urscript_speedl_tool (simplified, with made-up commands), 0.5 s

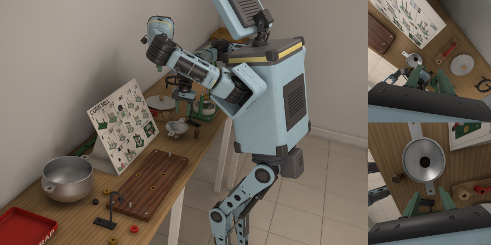R 84 918 1841, 1 100 1, -95 1 31, 46. L -49 690 1840, 0 100 0, -17 0 98, 41. Base. Camera 1020, 5 47 88, 99 -10 0

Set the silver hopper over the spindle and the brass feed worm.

right: speedl(in_tool([0.001, 0.001, 0.004, 0.00, 0.00, 0.00]), a=5)
right: rq_move(148)
left: speedl(in_tool([0.000, 0.000, -0.001, 0.00, 0.00, 0.00]), a=5)
left: rq_move(161)
set_base([0.000, 0.000, 0.000])
